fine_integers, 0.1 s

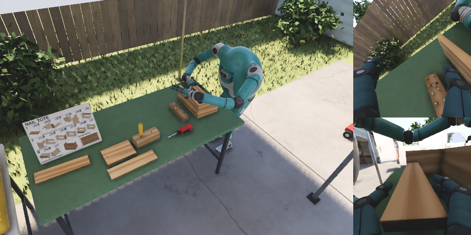R 359 -84 68, 3 100 -1, 100 -3 0, 82, tips 0 -50 146, 12 49 147, -12 49 146. L 629 -16 209, 11 -93 -35, -74 16 -65, 126, tips 0 74 146, 12 -74 146, -12 -74 146. Base. Camera 1525 1253 1359, -42 -60 -68, -84 53 5
35904,-8384,6795,-12371,-11984,-12256,8231,0,-5038,14570,1152,4911,14675,-1152,4895,14650,62935,-1580,20938,10203,-20635,15083,12610,0,7421,14554,1152,-7356,14639,-1151,-7369,14636,0,0,0

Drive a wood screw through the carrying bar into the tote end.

35478,-8367,6795,-12370,-11984,-12255,8197,0,-5040,14567,1152,4952,14667,-1151,4946,14668,62938,-1578,20939,10203,-20637,15084,12581,0,7476,14529,1151,-7419,14612,-1152,-7431,14610,137,0,0
